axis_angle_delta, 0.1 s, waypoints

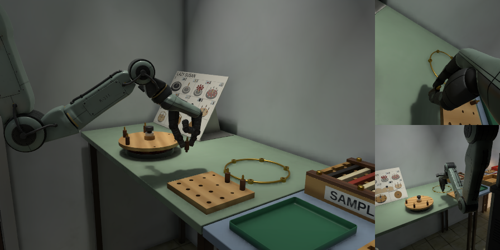R 570 -191 97, 6 -3 -100, 92 -38 7, 0, tips 20 42 148, 22 71 150, 8 53 78, -13 50 70. Base. Camera -20 -947 380, 60 77 -23, 79 -62 1

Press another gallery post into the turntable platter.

position: -1.4 6.9 0.7; rotation: 0.06 0.05 1.00 7.2; gripper: 0.0; thumb: 0.1 1.2 -0.3; index: 0.1 -1.0 -0.4; middle: 0.0 0.1 -0.2; ring: 0.0 0.1 -0.2
base: 0.0 0.0 0.0
